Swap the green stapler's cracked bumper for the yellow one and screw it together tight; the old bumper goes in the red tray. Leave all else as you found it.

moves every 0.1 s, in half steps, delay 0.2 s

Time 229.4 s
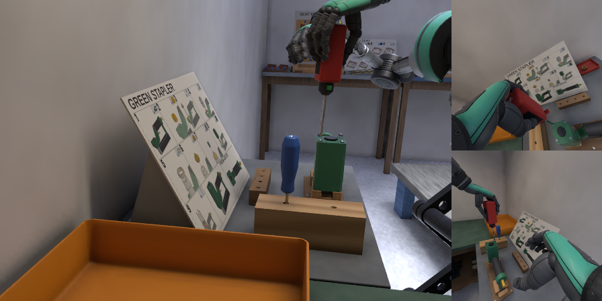C516 R556522544508578437418469452074t515502624i521591626m504591626r487592621l473590609e633537624 L549516470485599502599515506036t516481624i523429625m505431626r487437622l472434610e627473397

L512492507498524500500
L515490509500530500500
L515488511500534498500
L515490511500534498500m501517493r500501500
L515490509500532498500
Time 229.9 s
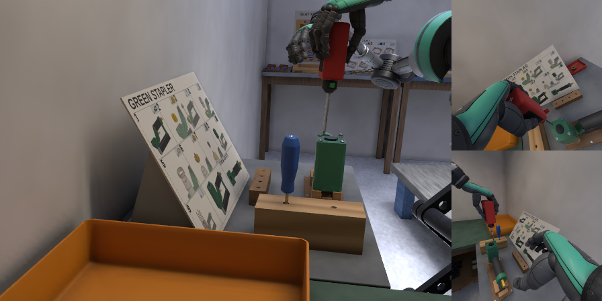C516 R556522544508577437418469452074t515502624i521591626m504591626r487592621l473590609e633537624 L552514471486599503598514489036t518481624i522429625m503432626r487438621l472434610e629475394

L513490509500528500500
L510494507500522500500t503456482r500499500
L508496505500516498500e497514492
L506496504500512500500
L506498504500510500500t502456482r500502500
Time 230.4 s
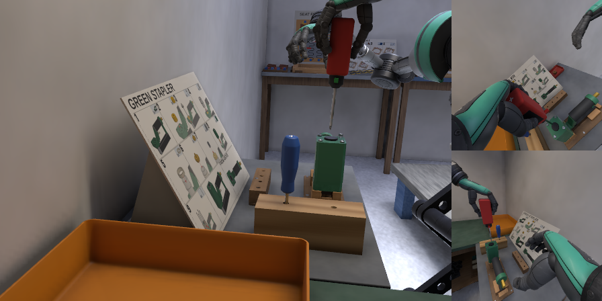C516 R556522544508578437418469452074t515502624i521591626m504591626r487592621l473590609e633537624 L555513474488599506592513464036t518481624i522429625m504432626r487438621l472434610e630478391

L508498505500510500500r500503499
L508498505500512498500
L506500504500512498500r500499500
L506500504500510500500
L506500504500510500500
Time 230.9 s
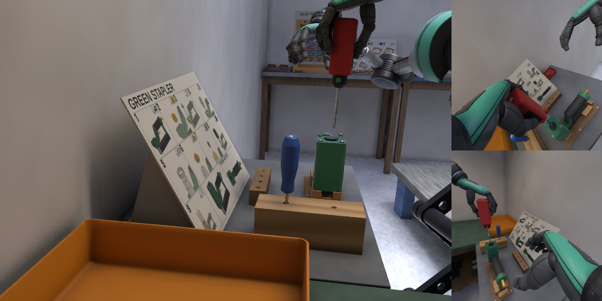C516 R556522544508578437418469452074t515502624i521591626m504591626r487592621l473590609e633537624 L557513475489599507588513454036t517481624i522429625m504432626r487438621l472434610e630480390

L506498506500512500500r501502500
L506498506500512500500
L506498504500512500500
L508498503500512498500t502456483r500499500
L508498505500510498500
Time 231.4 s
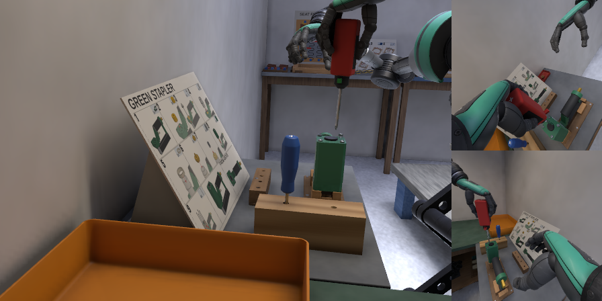C516 R556522544508578437418469452074t515502624i521591626m504591626r487592621l473590609e633537624 L558513477491599508582512444036t517481624i522429625m504432626r487437621l472434610e629482389

L506500506500510500500
L506500506500512500500r500503499
L506498504500512500500
L506498504500510500500
L504498502500506500500m501518493r500501500
